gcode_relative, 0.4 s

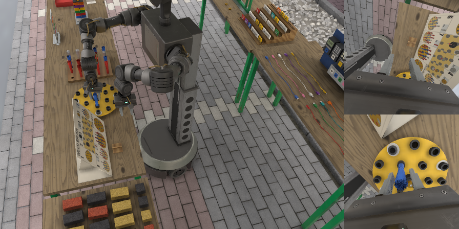R 518 -50 931, 0 -1 -100, 91 -42 0, 42. L 420 320 1123, 0 0 -100, 98 -19 0, 42. Base. Camera 703 1362 2343, -31 -58 -75, -90 43 4

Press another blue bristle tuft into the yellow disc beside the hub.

T1 G91 G1 X-1.1 Y-6.9 Z80.1
